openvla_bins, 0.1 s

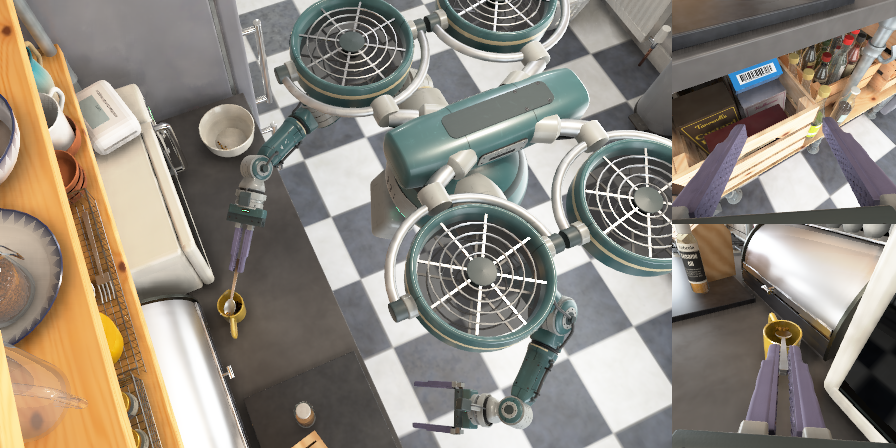R -225 96 1317, -19 98 -2, -98 -19 9, 9. L 193 419 1342, -78 12 61, 8 -96 28, 80. Camera 2260, 1 -41 -91

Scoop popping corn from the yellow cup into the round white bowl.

128 128 129 123 127 128 0 128 128 128 128 128 128 255
